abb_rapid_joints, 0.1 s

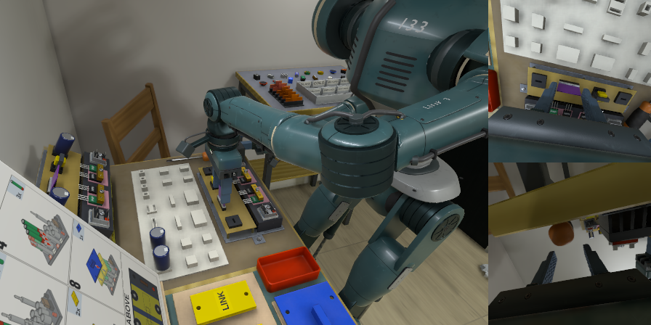R joints -43 7 -7 123 -110 -19 -68, 346 -241 61, 99 -14 -6, 14 99 0, 52. L joints 80 9 -97 87 -100 81 -101, 430 -27 67, 0 0 -100, 0 -100 0, 48. Torso joints 429. Base. Camera 609 520 534, -32 -76 -56, -94 35 6
T_ROB_R: MoveAbsJ [-43.2,6.8,-7.3,123.4,-110.2,-19.2,-68.0], vmax, fine, tool0;
T_ROB_R: g_MoveTo 51.8;
T_ROB_L: MoveAbsJ [79.9,9.2,-97.2,86.6,-99.5,80.8,-100.9], vmax, fine, tool0;
T_ROB_L: g_MoveTo 47.8;
Set_torso [428.8];
Set_base [0.0,0.0,0.0];

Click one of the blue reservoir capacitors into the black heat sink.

T_ROB_L: MoveAbsJ [80.5,9.3,-96.8,87.1,-99.0,81.4,-100.7], vmax, fine, tool0;
Set_base [-0.2,-0.1,0.0];
